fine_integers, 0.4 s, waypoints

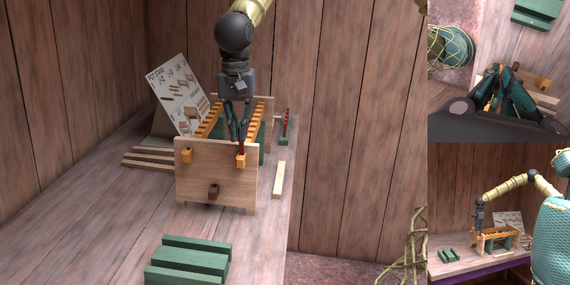R 694 155 252, -8 1 -100, 100 -6 -8, 9. Base. Camera 611 1066 621, 14 -91 -40, -99 -16 0
69372,15457,25157,-22475,-21095,789,888,0,0,0

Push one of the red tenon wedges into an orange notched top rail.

68725,15456,24250,-22908,-21496,-5,0,0,1,-1
